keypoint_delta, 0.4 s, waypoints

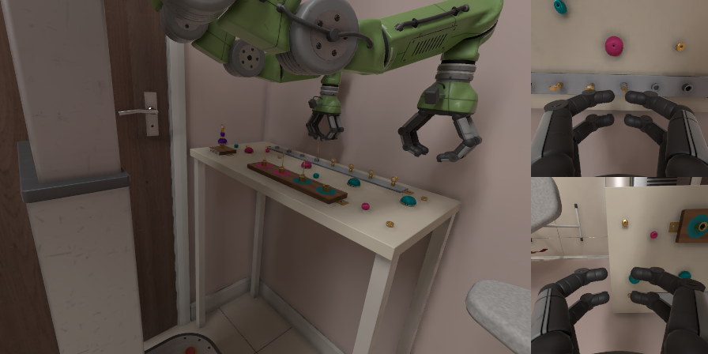R 347 122 540, 0 100 0, -65 0 76, 28, tips 18 -22 131, 18 22 130, -18 22 130, -18 -22 130. L 209 174 941, -1 100 -1, -65 0 76, 12, tips 18 14 131, 18 -14 131, -18 -14 131, -18 14 131. Base. Camera 257, 2 32 95, 100 -7 0

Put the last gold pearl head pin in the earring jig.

R500500500502500497497500504t500499500i500500500m500500500r500500500 L505503517505499499499500506t500500500i500500500m500500500r500500500 B500500500
